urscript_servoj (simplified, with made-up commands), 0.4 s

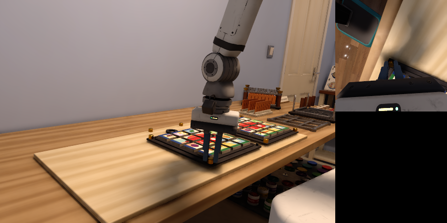R joints -5 27 135 0 17 -122, 428 33 42, 1 0 -100, 79 61 1, 14. Torso joints 537. Base. Camera -15 506 292, 79 -58 -21, -58 -81 6
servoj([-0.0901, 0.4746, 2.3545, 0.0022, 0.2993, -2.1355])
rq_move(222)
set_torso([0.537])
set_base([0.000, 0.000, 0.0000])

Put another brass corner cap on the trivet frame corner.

servoj([-0.0901, 0.4778, 2.3542, 0.0022, 0.2962, -2.1354])
rq_move(187)
